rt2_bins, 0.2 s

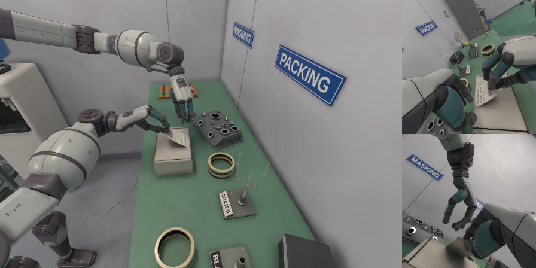R 625 279 953, 76 11 -64, 64 9 76, 0, tips 22 49 152, 30 65 154, 6 66 154. L 690 352 964, 0 1 -100, -55 84 0, 26, tips 21 -35 153, 30 -81 155, 6 -82 154. Base. Camera 776 -308 1400, 0 78 -62, 100 2 2

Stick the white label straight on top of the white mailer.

0 122 127 119 128 128 128 255 128 128 128 128 128 128 128 128 128 130 110 124 126 128 128 199 128 128 128 128 128 128 128 128 128 128 128 128
